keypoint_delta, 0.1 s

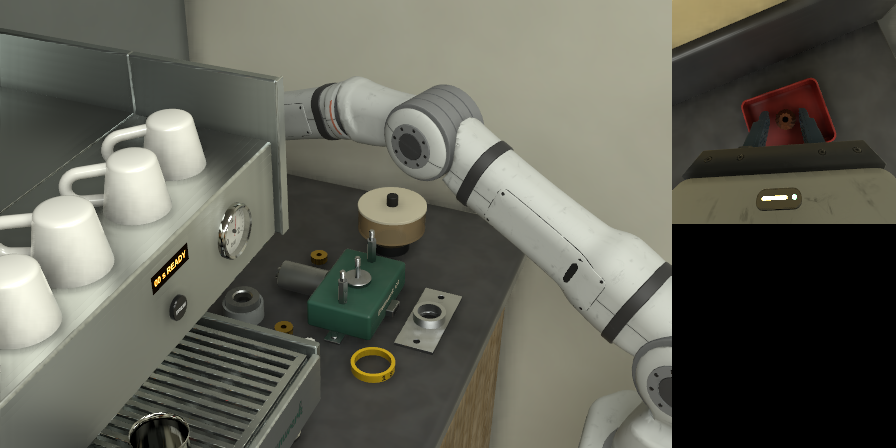R -239 842 1363, -38 87 33, 65 0 76, 42. Base. Camera 864, 0 54 84, 100 0 0

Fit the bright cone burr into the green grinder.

R500495500 B500500500
